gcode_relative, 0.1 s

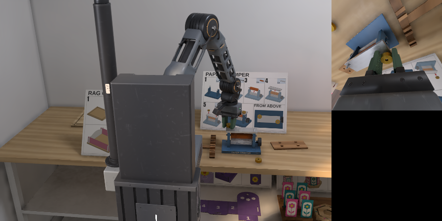R 395 -203 111, -1 0 -100, 36 93 0, 26. Base. Camera -1130 -235 799, 91 19 -37, 19 -98 -4

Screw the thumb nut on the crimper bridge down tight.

G91 G1 X0.0 Y0.0 Z0.0 A0.0 B0.1 C-12.8 S0.1
